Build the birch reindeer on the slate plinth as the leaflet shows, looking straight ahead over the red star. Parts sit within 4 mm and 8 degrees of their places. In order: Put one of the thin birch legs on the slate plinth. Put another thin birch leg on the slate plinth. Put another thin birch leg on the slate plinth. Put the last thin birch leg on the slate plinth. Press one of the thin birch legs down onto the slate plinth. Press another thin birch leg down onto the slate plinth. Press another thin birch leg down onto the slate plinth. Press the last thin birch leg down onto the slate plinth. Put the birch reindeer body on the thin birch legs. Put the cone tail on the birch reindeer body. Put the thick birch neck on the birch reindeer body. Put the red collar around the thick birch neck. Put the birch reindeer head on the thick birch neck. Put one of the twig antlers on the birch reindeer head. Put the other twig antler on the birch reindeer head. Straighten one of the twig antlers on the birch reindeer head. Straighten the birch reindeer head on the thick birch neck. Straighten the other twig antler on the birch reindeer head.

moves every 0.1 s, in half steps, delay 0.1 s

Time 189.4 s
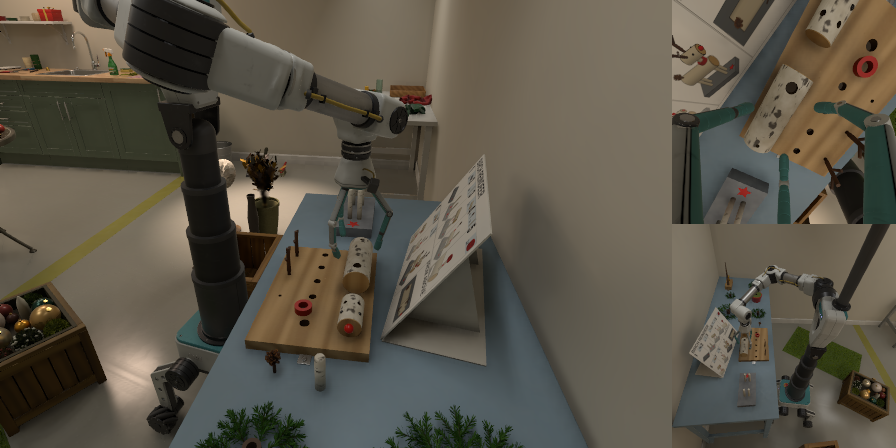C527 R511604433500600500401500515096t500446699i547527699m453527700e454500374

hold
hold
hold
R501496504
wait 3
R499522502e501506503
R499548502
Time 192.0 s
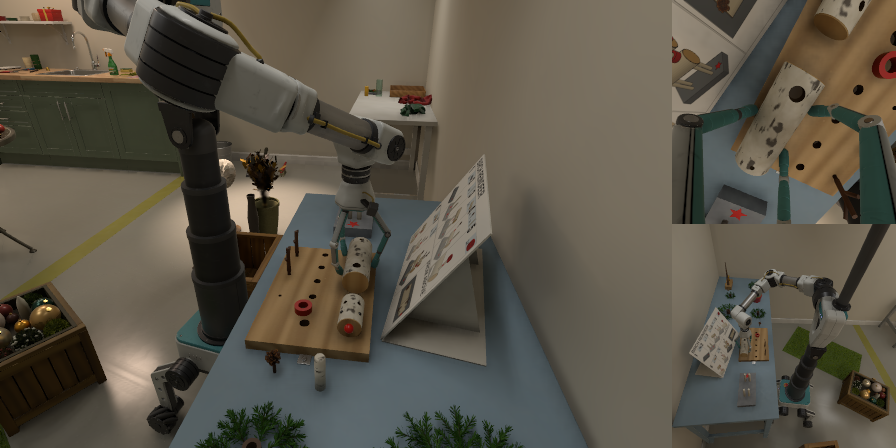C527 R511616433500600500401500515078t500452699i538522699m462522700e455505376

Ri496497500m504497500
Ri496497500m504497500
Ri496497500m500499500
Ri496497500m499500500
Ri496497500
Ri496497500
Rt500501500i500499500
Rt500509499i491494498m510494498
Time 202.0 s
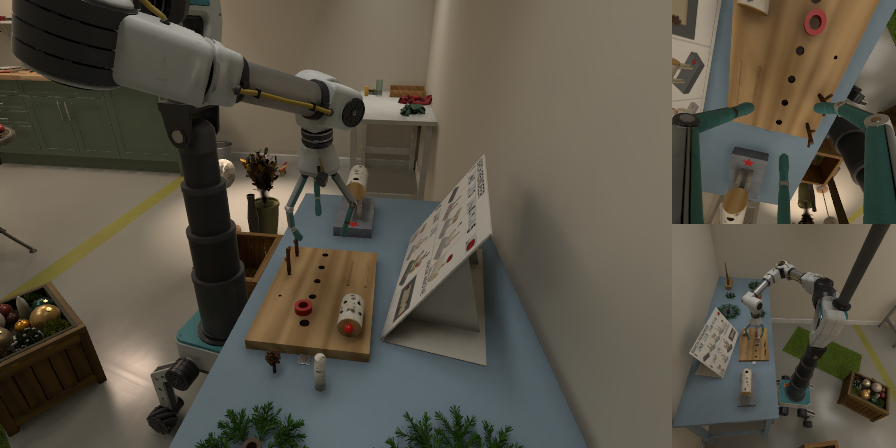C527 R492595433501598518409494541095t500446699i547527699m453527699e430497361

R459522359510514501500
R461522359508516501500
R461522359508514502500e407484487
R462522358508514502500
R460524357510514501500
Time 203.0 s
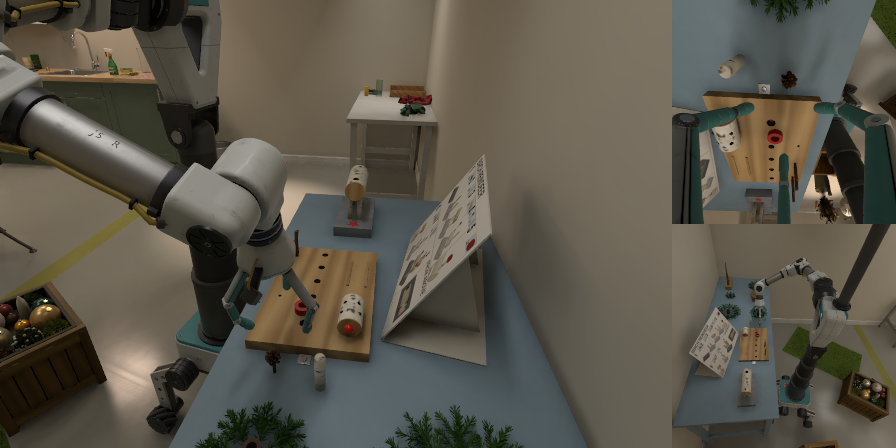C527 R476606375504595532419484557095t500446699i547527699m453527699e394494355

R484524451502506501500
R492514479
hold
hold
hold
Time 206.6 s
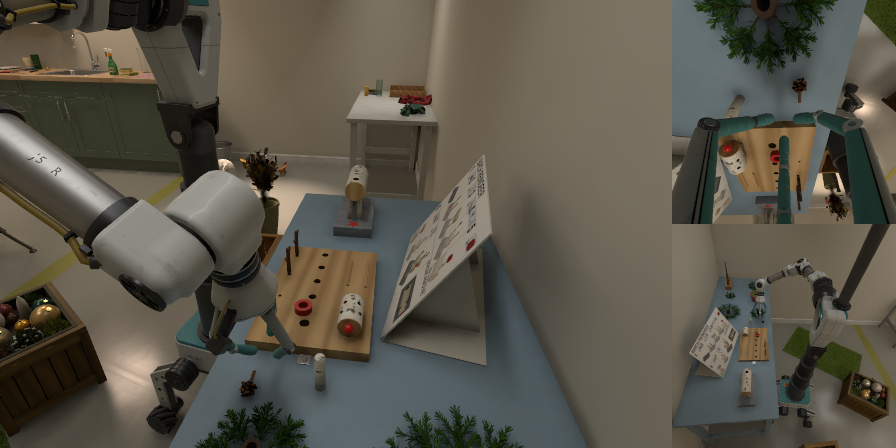C527 R472608362506594533425482563032t500477699i520511699m481511699e393494355

R487498494493540510500
R485502493492542512500t500497501i503502501
R485502495492544512500
R485502493490544512500
R485502493490544512500
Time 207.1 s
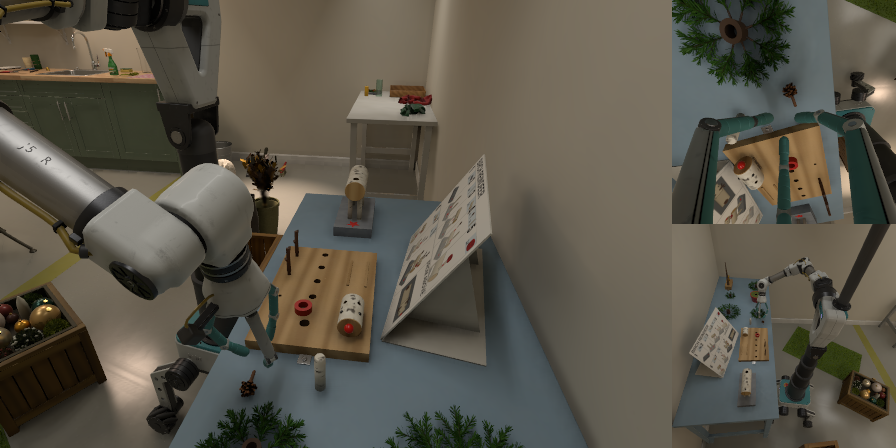C527 R470609360507596526447481583035t500476700i521512700m480512699e390493355

R485502493490544512500
R485504493492544512500
R487504494492544512500
R487504494492544512500
R487502494490544512500
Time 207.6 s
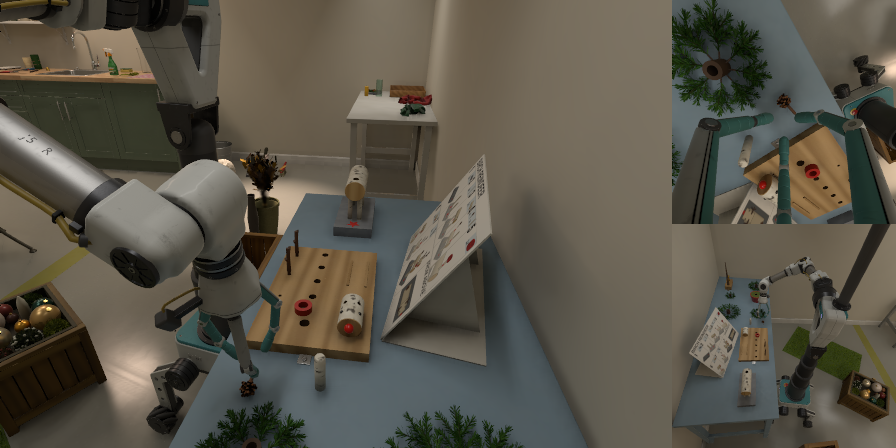C527 R467610357505598518477484596035t500476700i521512700m480512699e388492355

R487502494490544512500
R487504496491540510500
R489508496493534508500
R492518499496524507500
R495524503496514505500
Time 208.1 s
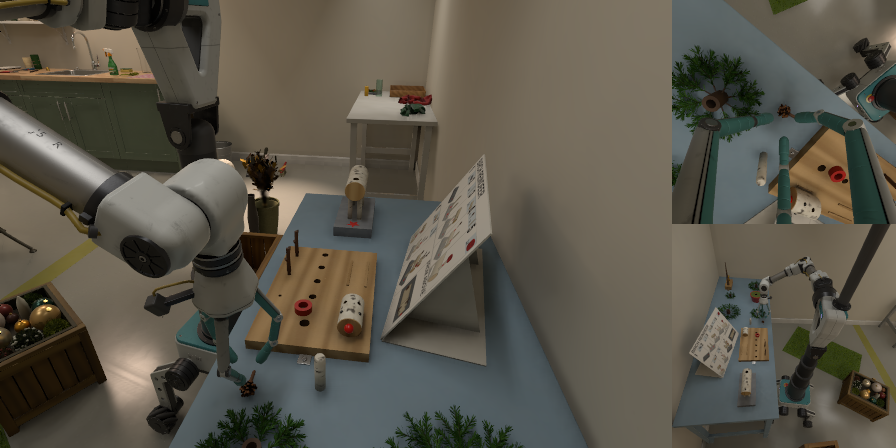C527 R465612355502599511506489599035t500476700i521512700m480512699e387491355

R497520503
R499510504
R499500504500502500500
R499498504
hold
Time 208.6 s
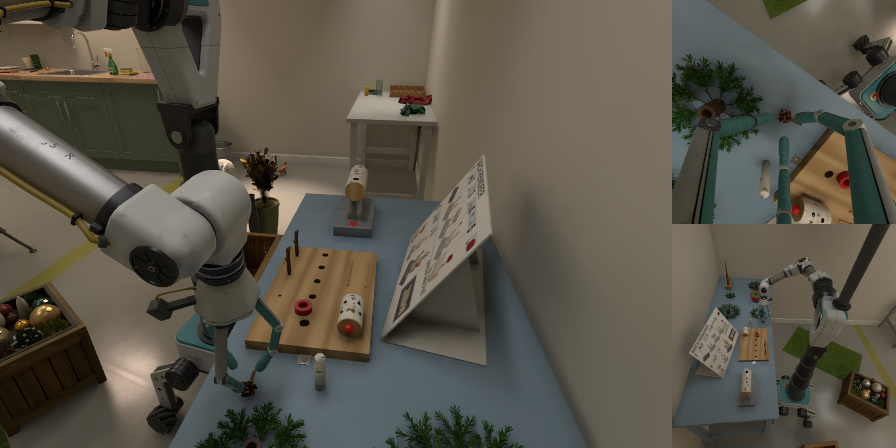C527 R464615355501600510511490599035t500476700i521512700m480512699e389493355

hold
R499506504500504500500
R498514506500510500500
R498524508500514500500
R498530508500516500500
R498532508500512500500e519510500
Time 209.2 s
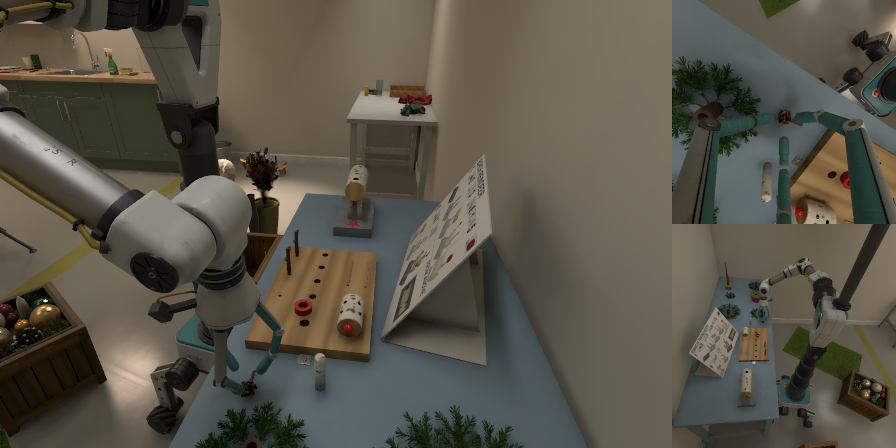C527 R464617355501599510515490598035t500476700i521512700m480512699e390494355

R498534508500508500500
R500530506
R500526506
R498520506
R498514506
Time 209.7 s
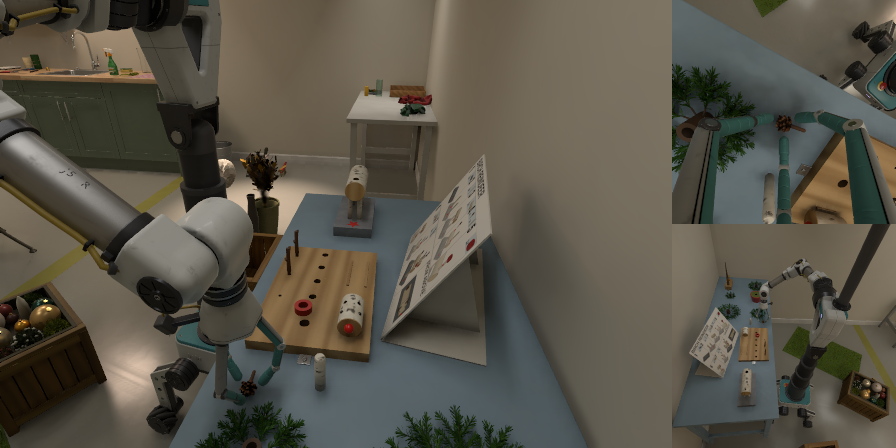C527 R464624356502599510521490597035t500476700i521512700m480512699e394496355

hold
R499500502
hold
hold
Rt500505500i495497500m504498500
hold
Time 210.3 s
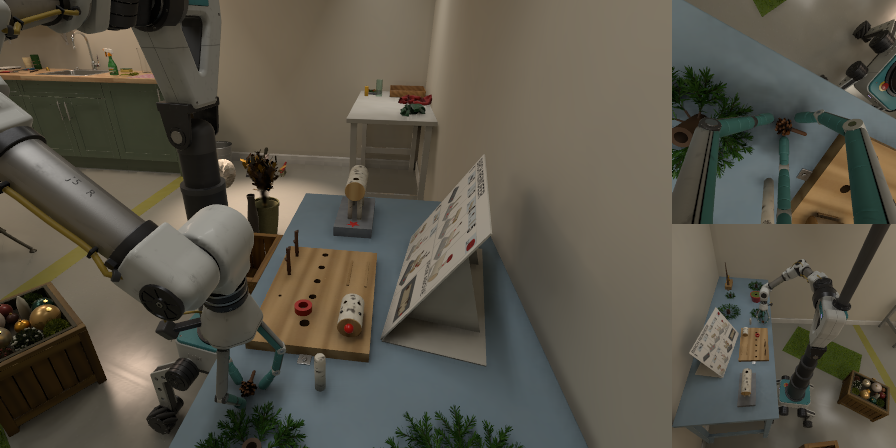C527 R464626356502599510521490597034t500477699i521512700m480512699e394496355

Rt500505500i495497500m504497500
Rt500505500i495497500m504497500
Rt500502499i497498499m503498499
Rt500504499i494497498m506497498
hold
Rt500504499m505498498
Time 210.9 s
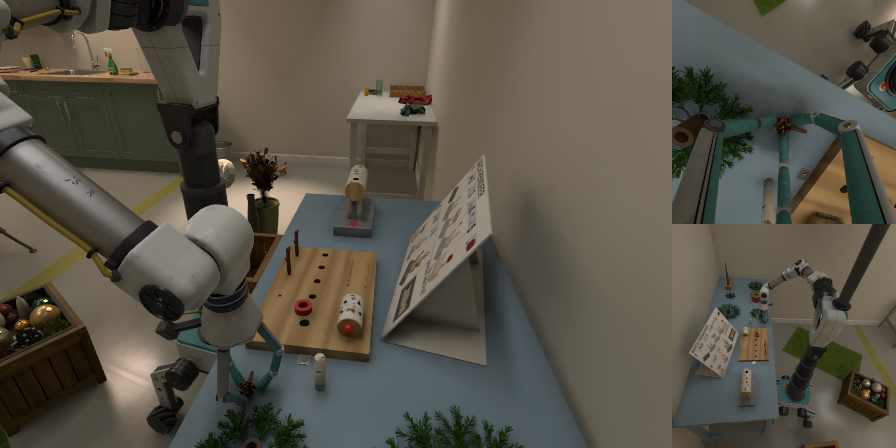C527 R464626356502599510521490597025t500481699i517509700m483509700e394496355

hold
hold
R499480504
R498462506498500499500
R501450515497496497500
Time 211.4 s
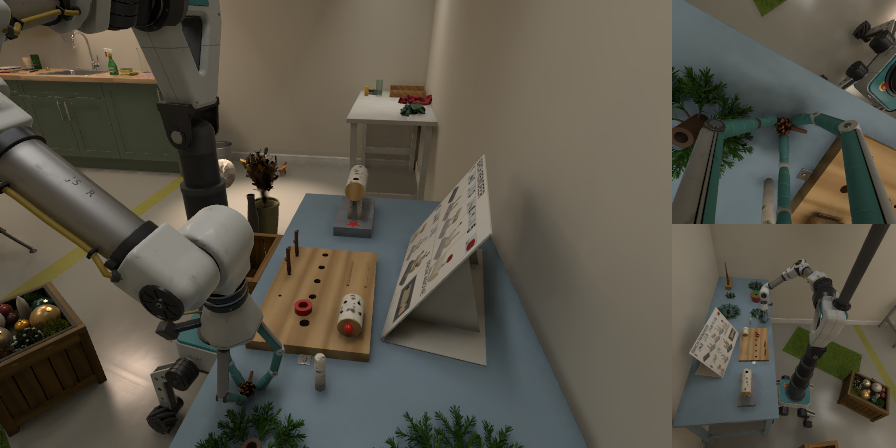C527 R464626356502599510521490597024t500482699i516510700m484510699e394496355

R505450531498490493500
R513454557495480488500
R523456581493470483500
R527458601490462478500
R528462610491458476500
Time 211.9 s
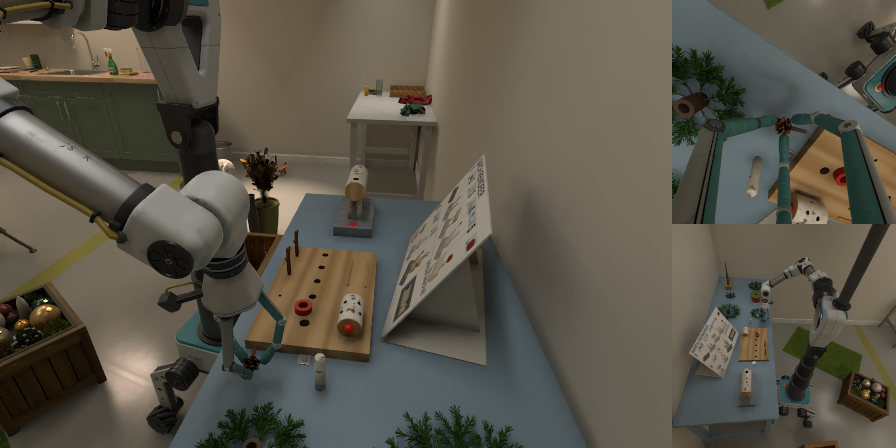C527 R467617363507599508512492599024t500482699i516510700m484510699e389492355

R527464612491458474500
R529466612491458474500
R527468614491458476500
R529470614491456476500
R529470614491456476500e520500498
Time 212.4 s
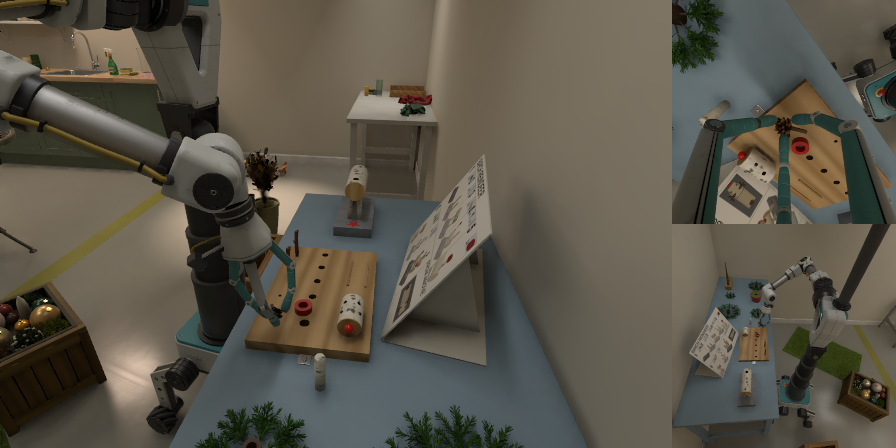C527 R474610385523597505481499598024t500482699i516510700m484510699e387491355

R529470612491456474500
R529470612491458474500i495496498m505498499
R528470610490458474500
R529472612490458474500
R530470610490458474500
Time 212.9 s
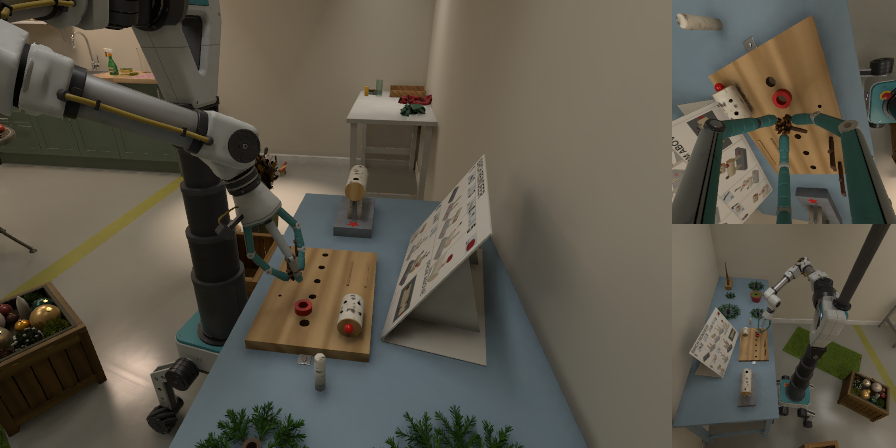C527 R481604408538592508453512587025t500482699i517509700m484510699e393493355

R530470610490456474500e549516503
R530470610489456475500
R530472610489456475500
R530472610491458476500
R530472608491458474500
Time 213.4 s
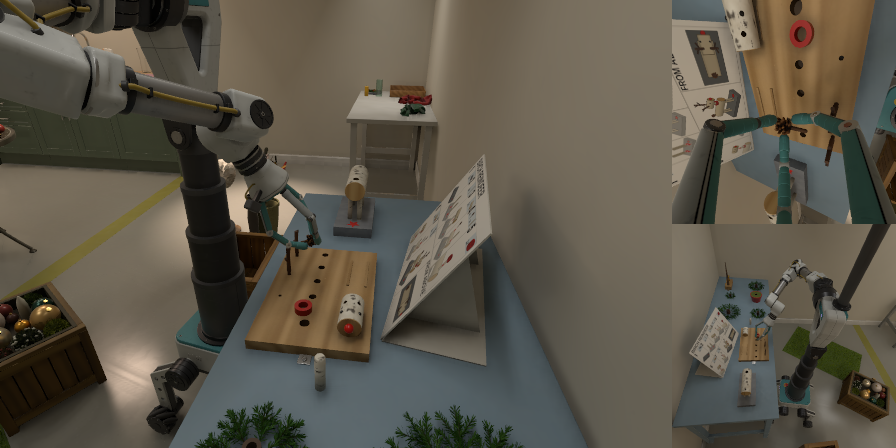C527 R488598431551585515432529567025t500482699i517509700m484510699e405497356

R530470608490458474500e563524514
R530470608490458474500e570522518
R530470608490458474500
R531472606490458474500
R531472606491456474500t500503499i494497498e571518527
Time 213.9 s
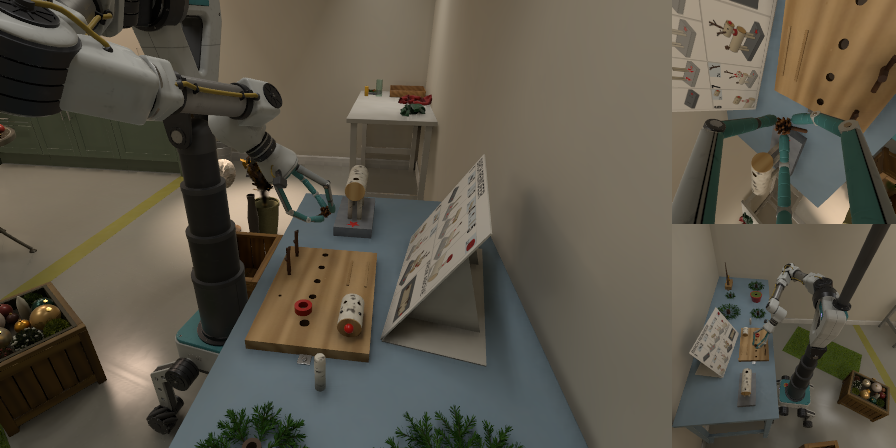C527 R496592453559576526422546542025t500482699i517509700m484510699e420503359

R532472609491456474500e572518529
R532472609490456474500e566526531
R533472607489458475500e559532533
R533472607489458475500e552538535
R533470607490458474500
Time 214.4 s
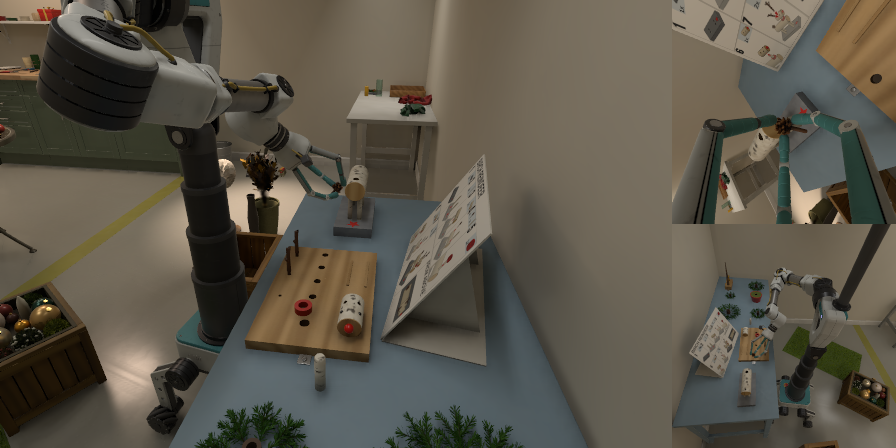C527 R503586476562568540423562514025t500482699i517509700m484510699e435509366

R533470607491456474500
R535472608491456474500e562514543
R535472608491458474500
R535472608490458474500
R533470607490458474500
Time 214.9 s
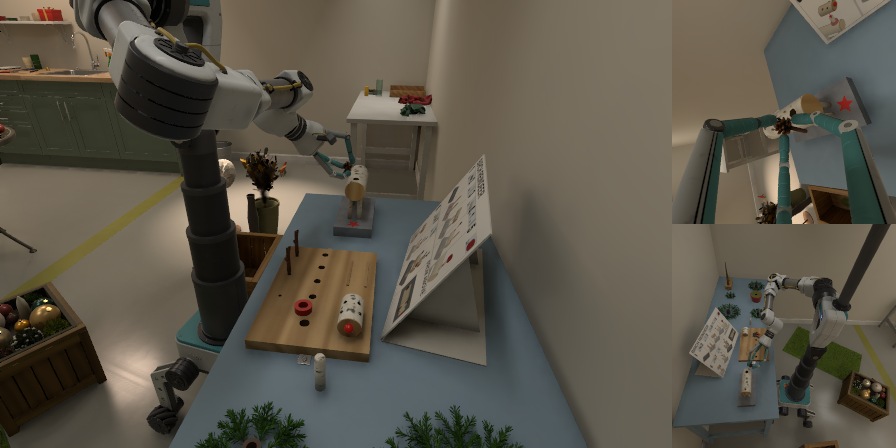C527 R510580499559560554436575487025t500482699i517509700m484510699e449514375

R536472606490456474500e576480558
R535476606489456475500
R535480601491458476500
R532488596491460476500
R527500580492466479500e554476555
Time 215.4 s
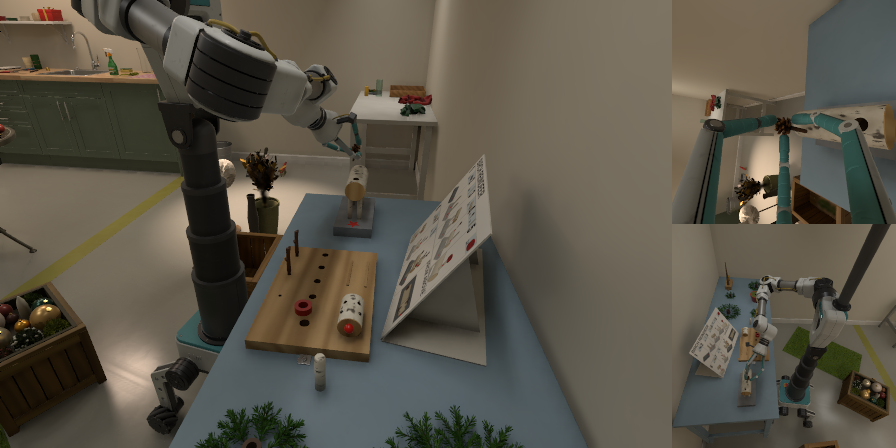C527 R517574521551554567458583464025t500482699i517509700m484510699e466510389

R521512559493472483500e539486544
R513526531495482490500
R505534510498490493500
R501528498e490520497
Re489516494
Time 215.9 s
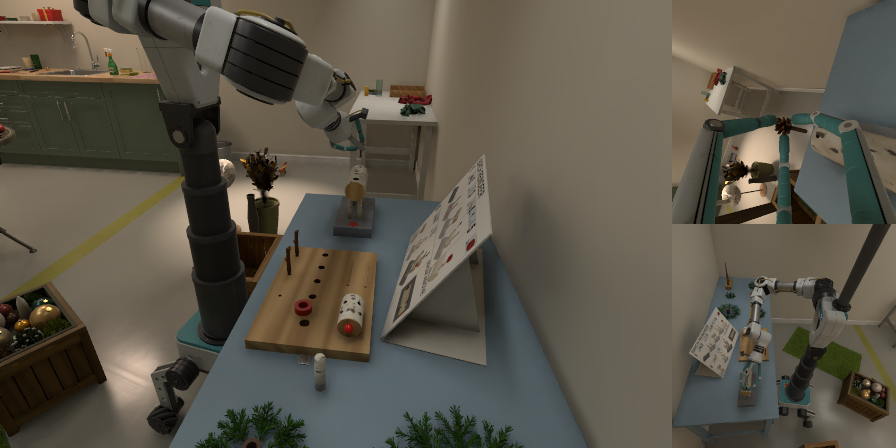C527 R521577533544552573475585454025t500482699i517509700m484510699e474508398

R498502499500500500500
hold
hold
hold
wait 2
R497500503
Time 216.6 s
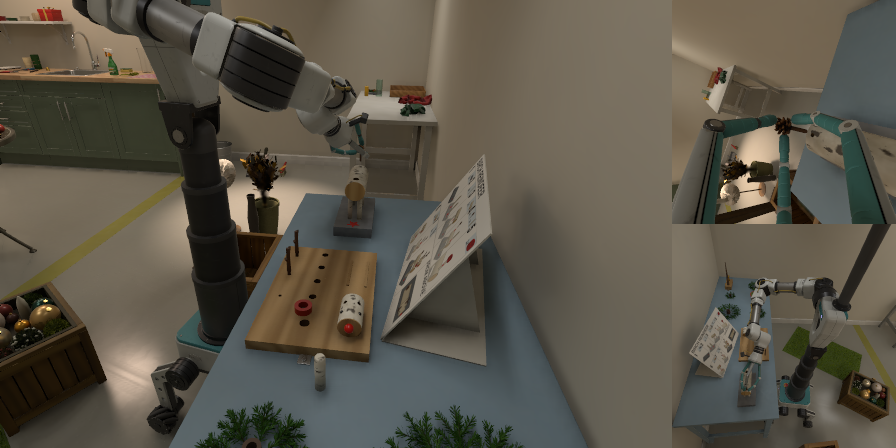C527 R521579532544552574476585454025t500482699i517509700m484510699e473509397

hold
hold
R499500502i493497498
hold
hold
R499500502501502503500e494508494
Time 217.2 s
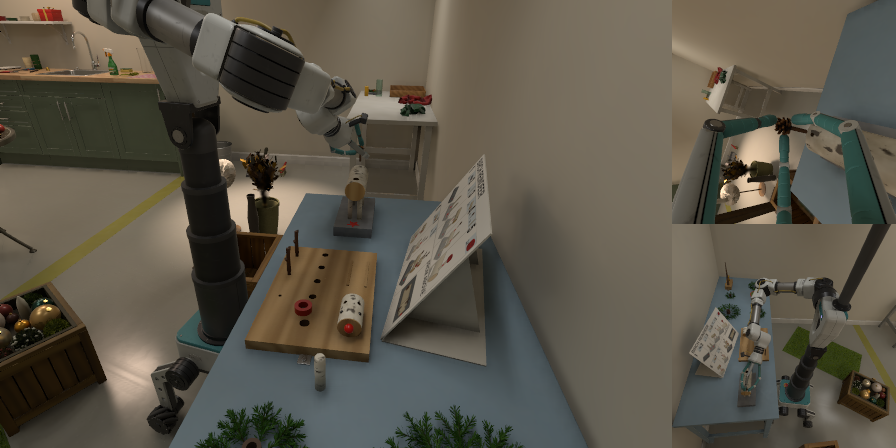C527 R521579532544552574476585454025t500482699i516510700m484510699e473510397

R497500501503502503500e487518489
R497502501505502504500e480530490
R497502503508502502500e480528490
R497502503508502502500e482524490
R499502502508504502500e486516491
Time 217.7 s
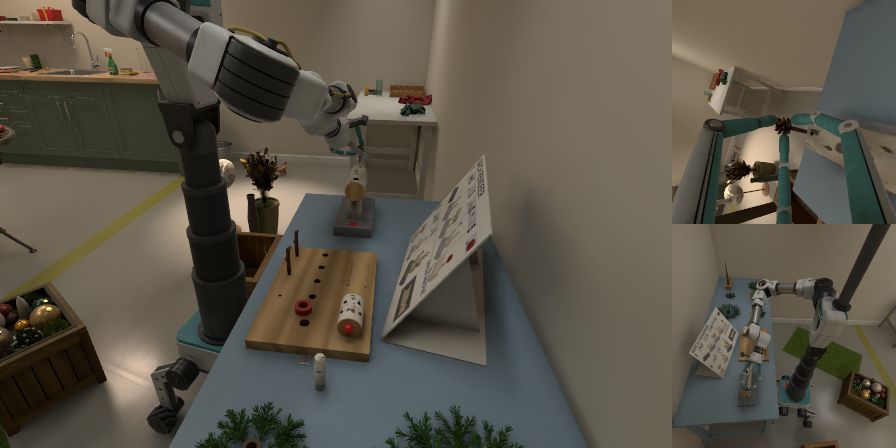C527 R521580532543551574473586457025t500482699i516510700m484510699e471514396

R497504501507504504500
R497504501507504504500
R497504501
R497506501
R498506499
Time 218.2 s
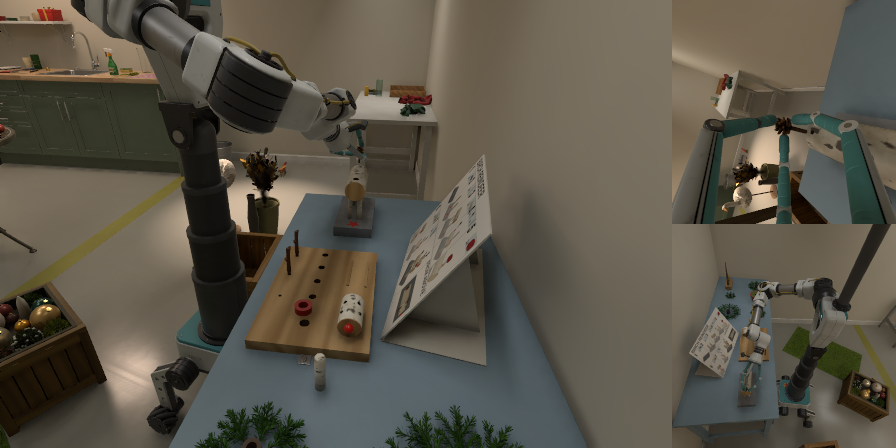C527 R521580532544548576470587462025t500482699i516510700m484510699e469517395

R498506499
R498506499
R499506502
R499506502
R497504501
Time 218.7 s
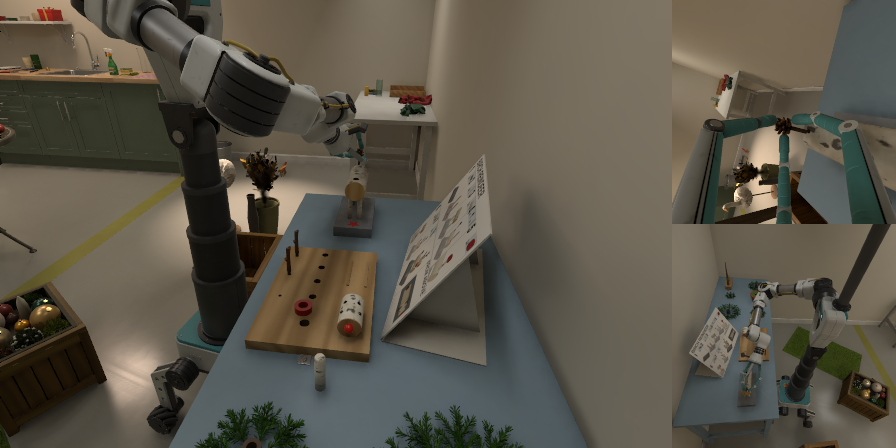C527 R521582532544548576470588462025t500482699i516510700m484510699e468518395

R498504499
R498506499e491508495
Re493508496
hold
hold
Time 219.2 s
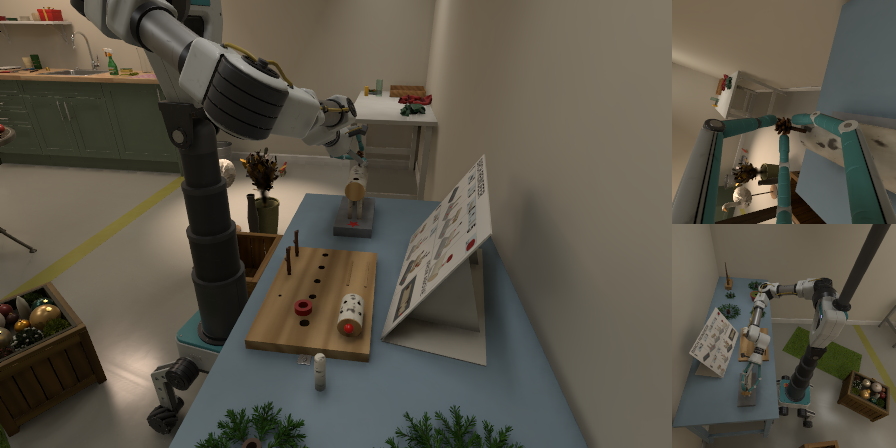C527 R521583531544548576470587462025t500482699i516510700m484510699e467519395

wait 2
R497500501
R498506499
R496510499
R497512497
R497512497
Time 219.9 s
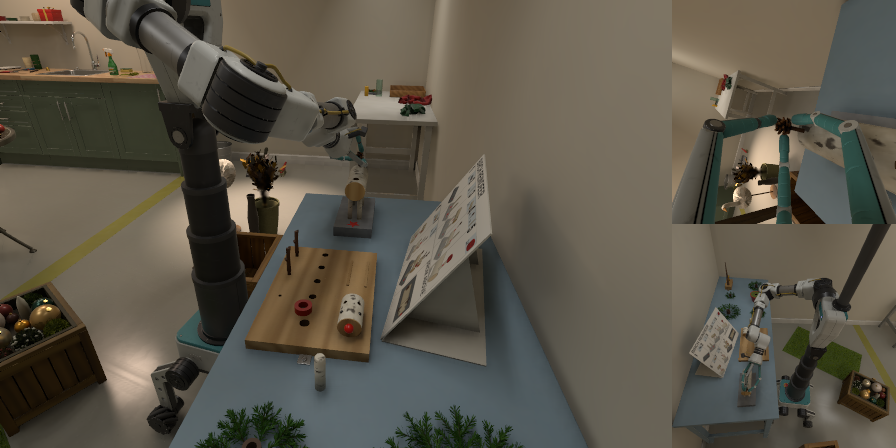C527 R520584531544548576470588462025t500482699i516510700m484510699e466520394

R499514497
R499512497e491508495
R498508499e493506496
Re495504496
hold
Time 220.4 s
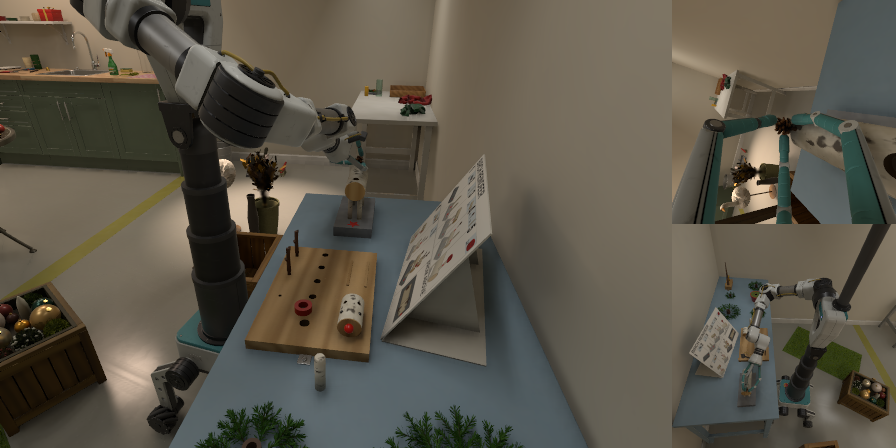C527 R520587530544548576470587462025t500482699i516510700m484510699e465522394

hold
Rt500502499i496497498m503499499
Rt500501500i499499500m501500500
Rt500499500i501500500m499500500
Rt500498500i501501500m499501500
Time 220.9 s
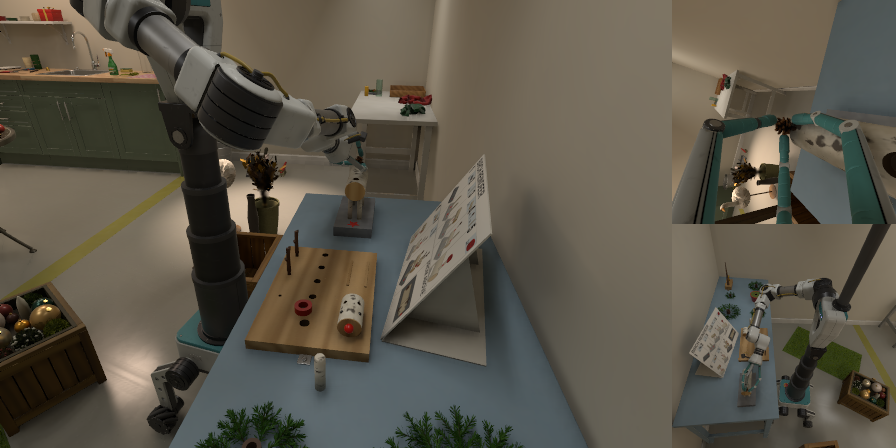C527 R520587530544548576470588462026t500482699i517510700m483510700e465522394

Rt500498500i502501500m498501500
Rt500497500i502502500m498502500
Rt500495500i504503500m496502500
hold
Ri502501500
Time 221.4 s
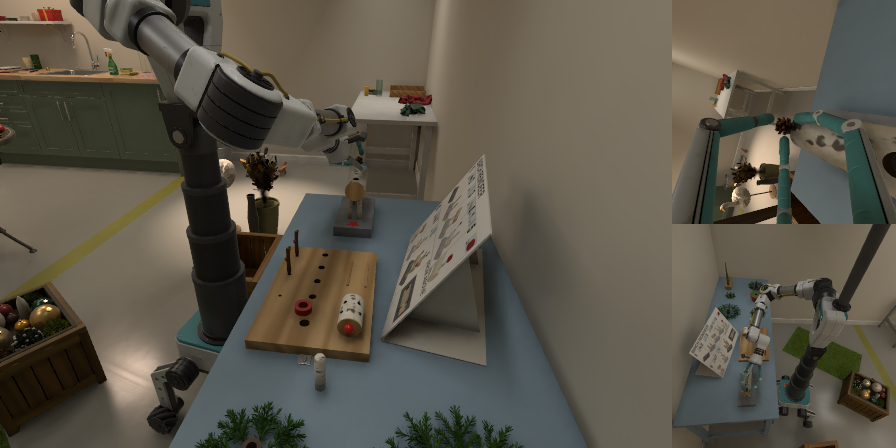C527 R520587530544548576470588462035t500476699i520512700m480512700e465522394

Ri501501500
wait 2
R492492491
R486484479
R477470466
R475460460
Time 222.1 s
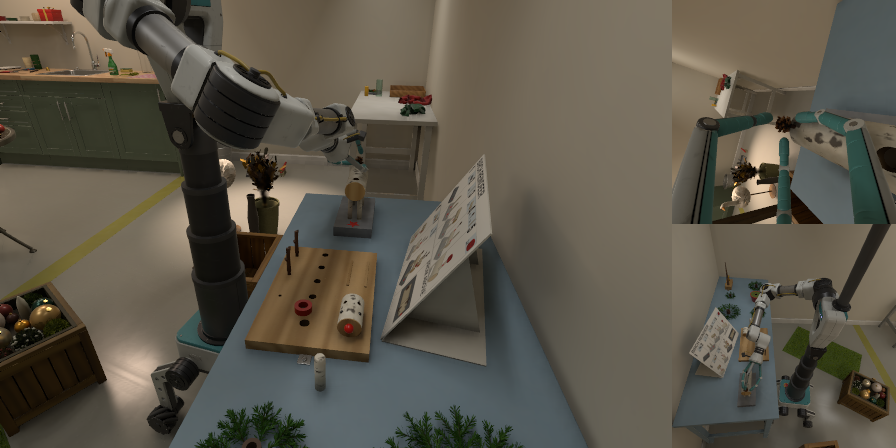C527 R519586528544548576470588462038t500475699i522513700m478513700e464522392

R474454462
R479454468
R485466481
hold
R496494499
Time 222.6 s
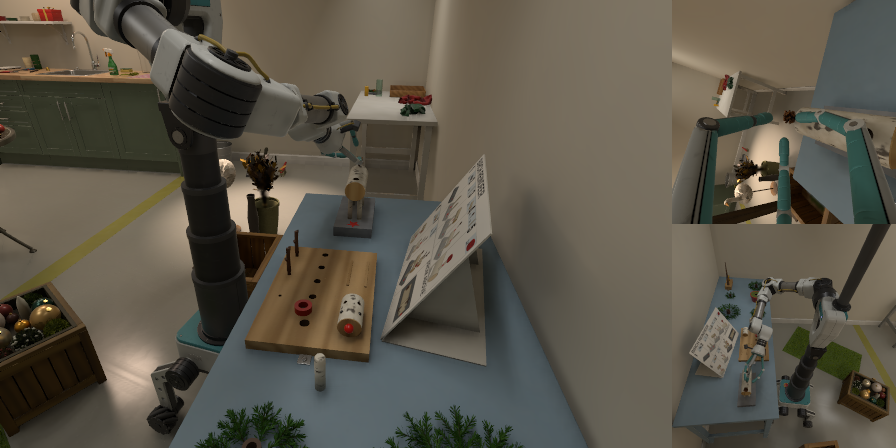C527 R515577520544548576470588462038t500475699i522513700m478513700e459516384

hold
hold
R493496483499502502500t500501500i498498499m502499499
R486496458496506505500t500504499i494496498m506496498
R481498421494512513500t500501500i498498500m502499500e460452447
R477504394490518518500t500502500i498499500m502498500e449440437
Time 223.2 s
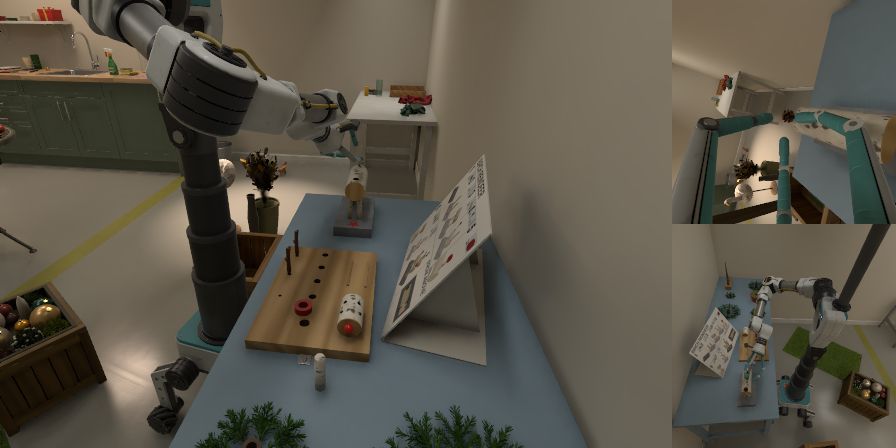C527 R514577518544549575469587462033t500476699i520511699m480512699e458514382

R477508375489522522500t500503500i497498500m503498500e440428432
R477512369488524525500t500501500i499499500m501499500
R480514366488526525500i502501501m498501501
R482514366485526527500t500498501i503502501m497502501e437426448
R482516366485526527500e436426452
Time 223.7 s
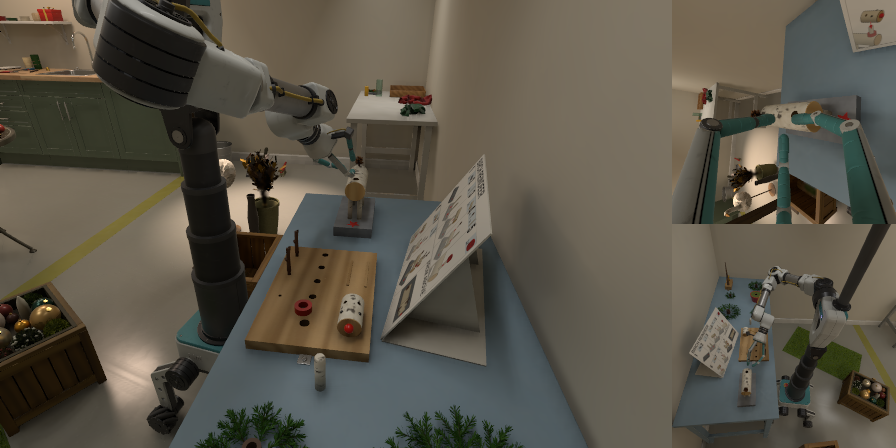C527 R510580492547561564450578462028t500479699i517510699m483510699e445502369

R482516366485526527500e437426459
R482518366485526527500e436434465
R482518366486526525500e434444470
R484518367486526525500e431452472
R484518367485526527500e434462477
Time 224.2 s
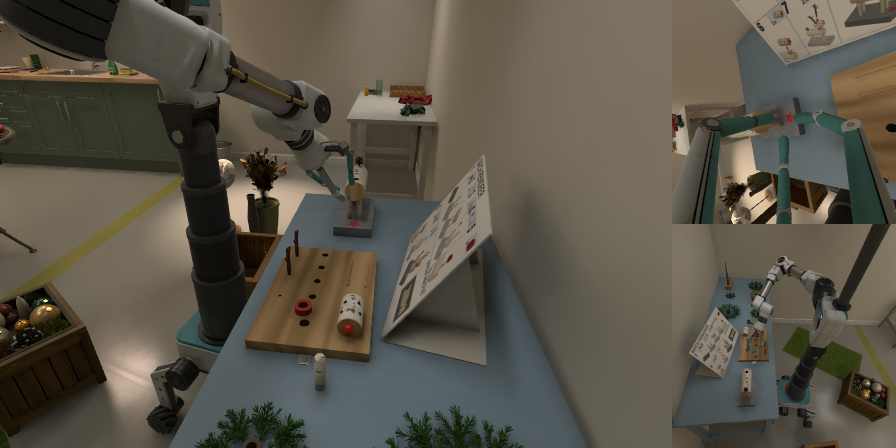C527 R506584462545575549430563466032t500477700i519511700m481511700e432488361

R484518367485526527500e427484479
R484518367485526527500e424496480
R482518366487526527500
R484516367487526527500
R484518365485526527500
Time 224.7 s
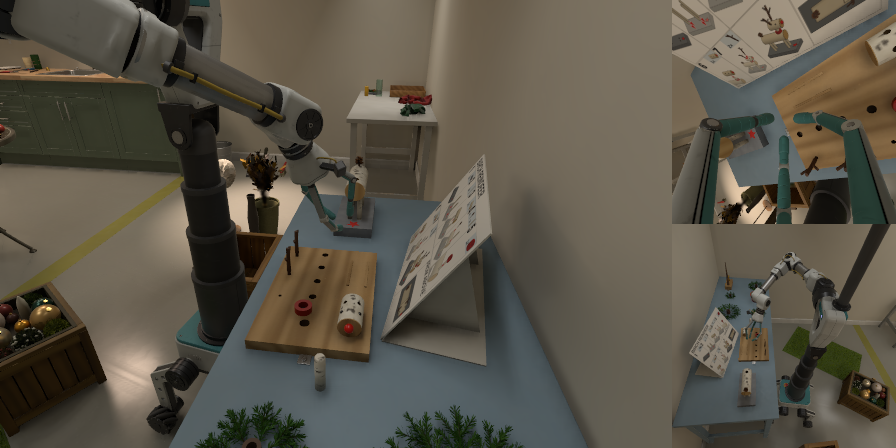C527 R503589433537587533415546476032t500477700i519511700m481511700e418484356

R486518365486526525500
R486518365486526525500
R486518365485528527500e484492497
R486518365485528527500e498490499
R486520365483526526500
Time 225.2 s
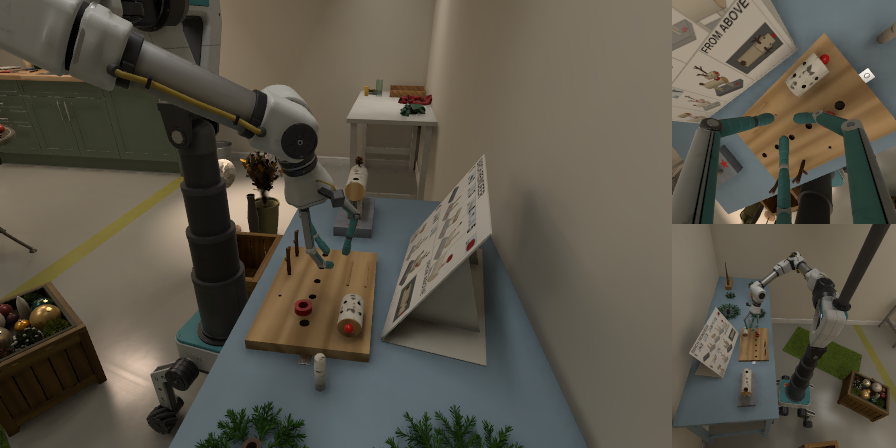C527 R499594403525595519404527490032t500477700i519511700m481511700e410484355

R486522365485526527500
R486522365485526527500
R487526370486526525500
R488528379486524523500e522520505
R491530405488518517500
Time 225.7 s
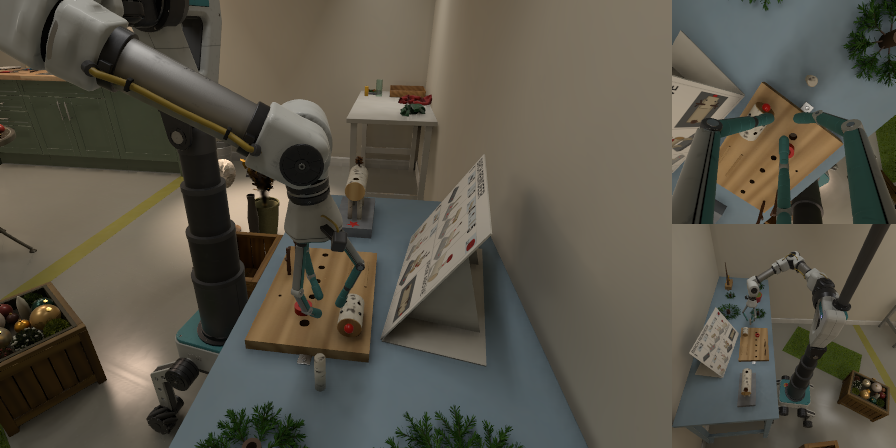C527 R495600374509599506401508506032t500477700i519511700m481511700e413483355

R492528434492512512500
R494520465494506506500
hold
hold
hold
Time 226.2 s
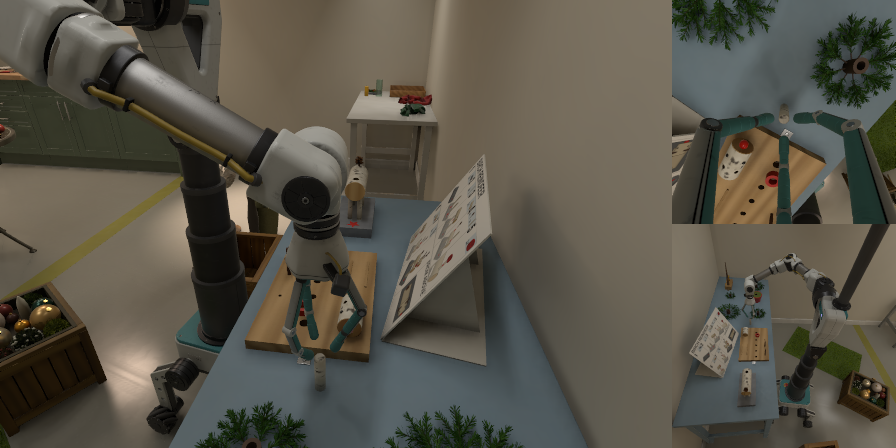C527 R494605359500600501401500515032t500477700i519511700m481511700e417486356

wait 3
R499496504
hold
hold
R499516504
R499536502499502502500
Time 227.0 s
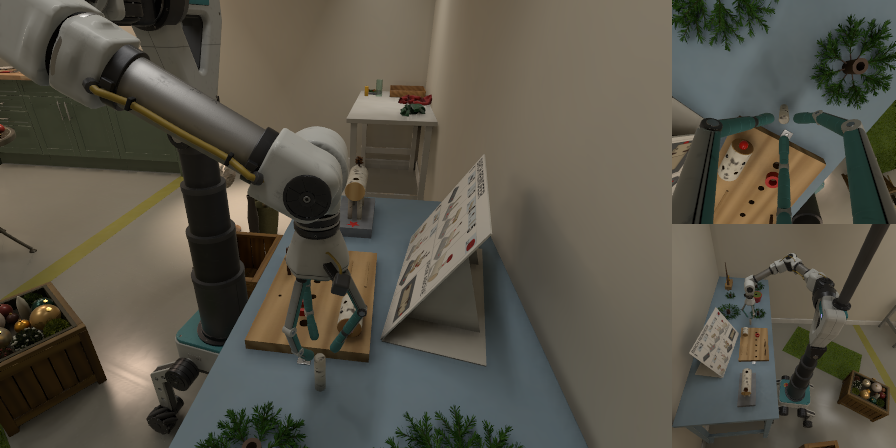C527 R494605359500600500401500515032t500477700i519511700m481511700e417486356

R499552502
R499552502
R499536504500500500500
hold
R497504503
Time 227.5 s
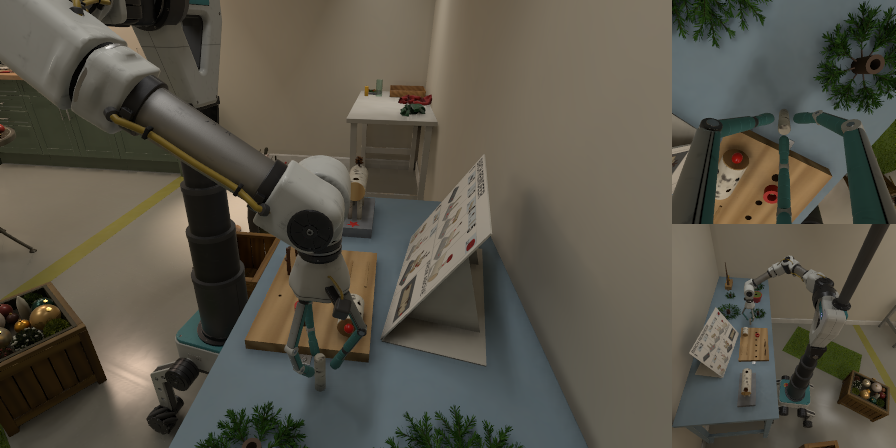C527 R494615359499600500401499516032t500477700i519511700m481511700e421490357

hold
hold
Rt500506500i495497500m505497500
hold
Rt500506500i495497500
Rt500506500i495497500m505497500
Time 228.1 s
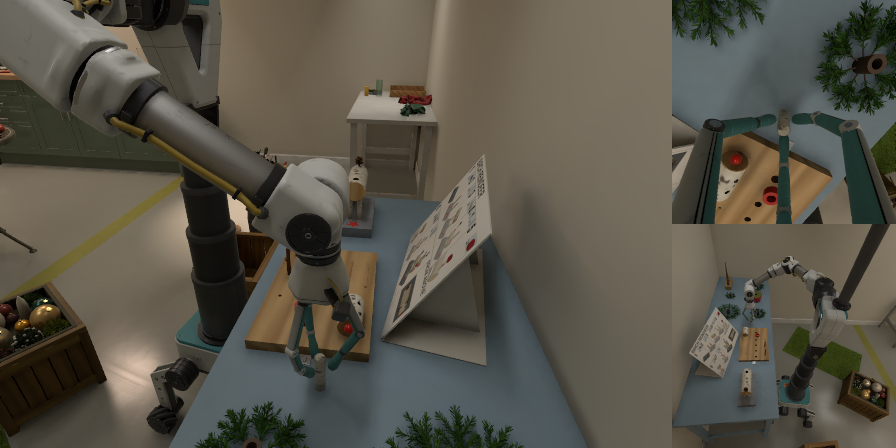C527 R494615359499600500401499516023t500482700i516509700m484509700e421491357

Rt500506500i495497500
Rt500506500i495497500m505497500
Rt500503498i496498498m504498498
Rt500507497i491495496m509495496
Rt500511495i486492493m514492493
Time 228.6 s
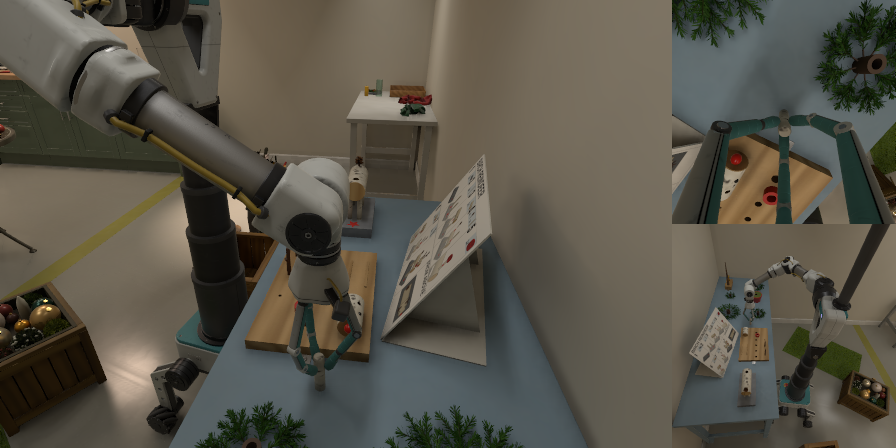C527 R494615359499600500401499516015t500487700i512507700m488507700e421491357

Ri485491494m514491494
R499486504i486492494
R499468504
R501446515
R503428537
